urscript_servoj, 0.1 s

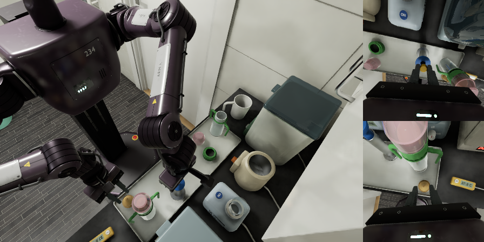R joints 92 62 -104 136 -68 -30 -28, 408 -187 85, 42 7 -91, 12 -99 -2, 30. L joints 115 -5 -121 68 -66 36 -16, 542 -45 164, 0 -1 -100, 1 -100 1, 18. Torso joints 735. Base. Camera 654 -191 775, -33 45 -83, 79 62 2
servoj([1.6125, 1.0899, -1.8166, 2.3759, -1.1934, -0.5252, -0.4862]) # right
rq_move(186) # right
servoj([2.0113, -0.0958, -2.1189, 1.1841, -1.1598, 0.6246, -0.2713]) # left
rq_move(212) # left
set_torso([0.735])
set_base([0.000, 0.000, 0.0000])

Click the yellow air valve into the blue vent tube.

servoj([1.6066, 1.0695, -1.8176, 2.3758, -1.2169, -0.5427, -0.4652]) # right
servoj([2.0111, -0.1103, -2.1268, 1.1725, -1.1661, 0.6289, -0.2727]) # left
rq_move(255) # left
set_base([0.000, 0.000, -0.0001])
